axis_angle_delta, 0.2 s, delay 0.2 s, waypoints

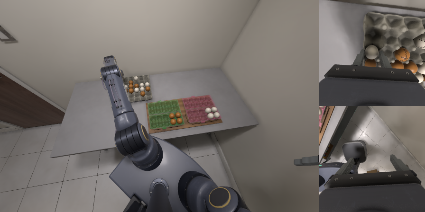R 326 -396 1156, 0 0 -100, 0 -100 0, 110. L 389 734 856, 0 0 -100, 70 -72 0, 44. Base. Head 35 58. Camera 28 41 1568, 43 30 -85, 57 -82 0

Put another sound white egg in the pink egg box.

right position: 0.0 -0.1 0.0; rotation: 0.58 -0.80 0.15 0.1
left position: 0.1 0.0 0.0; rotation: -0.07 -0.05 -1.00 0.5; gripper: 4.1
base: 0.0 0.0 0.0
head: -0.7 -0.1
